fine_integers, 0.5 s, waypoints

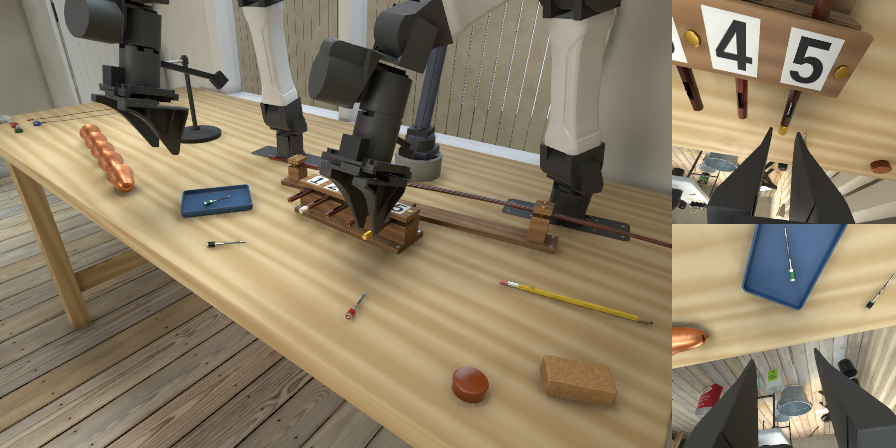R 398 -298 927, 24 -2 -97, 15 99 1, 60. L 358 71 863, 36 -5 -93, 14 99 0, 24. Camera 830 306 1152, -74 -46 -48, -53 85 0
39818,-29793,92690,2235,28848,-78,6049,35838,7059,86332,2000,27636,-375,2431

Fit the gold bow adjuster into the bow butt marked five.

39767,-29785,92650,2296,28918,-299,6049,36453,10587,90966,1972,27550,-479,6028
